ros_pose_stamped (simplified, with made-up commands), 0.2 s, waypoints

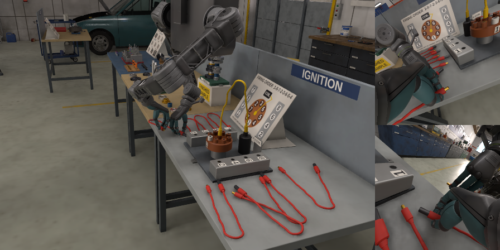R 84 -19 815, 0 14 -99, 100 4 0, 17, tips 15 31 125, 22 61 126, 4 64 124, -13 58 122. L 189 -31 863, 4 15 -99, 98 -18 1, 10, tips 15 -33 124, 22 -58 126, 4 -58 125, -13 -54 122. Base. Camera 950 1231 1500, -54 -74 -39, -81 58 2
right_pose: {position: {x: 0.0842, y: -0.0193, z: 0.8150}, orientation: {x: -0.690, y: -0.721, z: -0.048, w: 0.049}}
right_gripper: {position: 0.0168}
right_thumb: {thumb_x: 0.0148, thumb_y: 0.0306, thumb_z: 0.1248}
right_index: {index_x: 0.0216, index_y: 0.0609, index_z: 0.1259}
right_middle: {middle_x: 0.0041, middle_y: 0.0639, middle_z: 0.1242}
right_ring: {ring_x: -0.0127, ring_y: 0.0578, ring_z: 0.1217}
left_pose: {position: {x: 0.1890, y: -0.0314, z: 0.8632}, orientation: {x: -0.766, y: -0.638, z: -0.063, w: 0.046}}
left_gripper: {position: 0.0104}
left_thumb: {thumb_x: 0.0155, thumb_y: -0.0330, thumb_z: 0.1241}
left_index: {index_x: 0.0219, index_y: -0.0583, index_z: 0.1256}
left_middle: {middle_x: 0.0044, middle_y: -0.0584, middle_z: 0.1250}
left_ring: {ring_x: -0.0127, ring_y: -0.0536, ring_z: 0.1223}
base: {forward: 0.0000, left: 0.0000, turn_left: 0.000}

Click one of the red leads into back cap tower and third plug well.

right_pose: {position: {x: 0.0834, y: -0.0197, z: 0.8109}, orientation: {x: -0.690, y: -0.721, z: -0.047, w: 0.050}}
right_gripper: {position: 0.0000}
right_thumb: {thumb_x: 0.0163, thumb_y: 0.0480, thumb_z: 0.1188}
right_index: {index_x: 0.0205, index_y: 0.0515, index_z: 0.1223}
right_middle: {middle_x: 0.0041, middle_y: 0.0588, middle_z: 0.1237}
right_ring: {ring_x: -0.0126, ring_y: 0.0570, ring_z: 0.1215}
left_pose: {position: {x: 0.1891, y: -0.0311, z: 0.8633}, orientation: {x: -0.766, y: -0.638, z: -0.063, w: 0.046}}
left_gripper: {position: 0.0000}
left_thumb: {thumb_x: 0.0165, thumb_y: -0.0487, thumb_z: 0.1189}
left_index: {index_x: 0.0209, index_y: -0.0477, index_z: 0.1217}
left_middle: {middle_x: 0.0040, middle_y: -0.0524, middle_z: 0.1221}
left_ring: {ring_x: -0.0124, ring_y: -0.0526, ring_z: 0.1215}
